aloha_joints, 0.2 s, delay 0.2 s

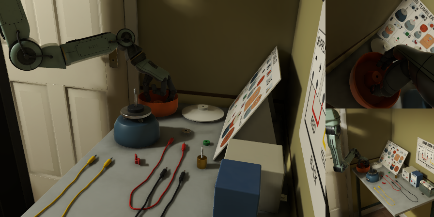R joints -47 2 97 -24 -71 41, 469 321 55, 0 0 -100, 99 13 0, 60, tips 20 16 149, 31 95 150, 8 96 150, -13 49 80. Torso joints 758. Base. Camera 900 -730 485, -34 86 -38, 93 36 -1
[-0.812, 0.033, 1.698, -0.414, -1.234, 0.722, 0.52, 0.020, 0.016, 0.149, 0.031, 0.095, 0.150, 0.008, 0.096, 0.150, -0.013, 0.049, 0.080, 0.758, 0.000, 0.000, 0.000]

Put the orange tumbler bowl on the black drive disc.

[-0.812, 0.029, 1.623, -0.427, -1.159, 0.757, 0.52, 0.020, 0.016, 0.149, 0.031, 0.095, 0.150, 0.008, 0.095, 0.150, -0.013, 0.049, 0.080, 0.758, 0.000, 0.000, 0.000]
